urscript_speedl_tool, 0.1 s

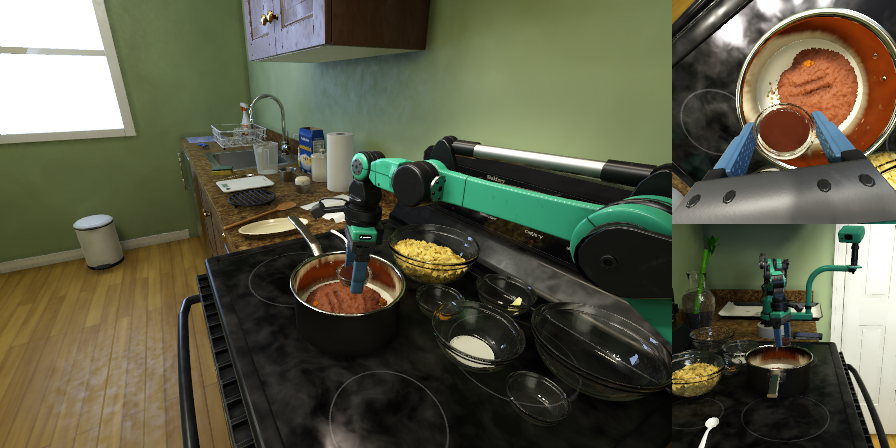R 29 287 451, -10 99 -1, -11 0 99, 58. Camera 417, 0 40 92, 100 0 0

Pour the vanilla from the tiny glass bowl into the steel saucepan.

speedl(in_tool([0.014, 0.024, 0.002, -0.01, 0.00, 0.15]), a=5)
rq_move(92)
